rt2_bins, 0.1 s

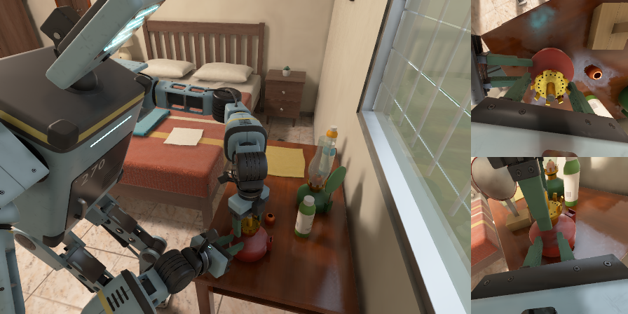R 503 -45 63, 47 80 -38, 86 -50 1, 29. L 532 -1 98, -1 -1 -100, 55 83 -1, 73. Base. Camera 619 -508 683, -20 80 -56, 97 24 0

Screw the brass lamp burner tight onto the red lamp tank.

0 128 128 128 128 128 128 186 128 128 128 128 128 128 68 128 128 128
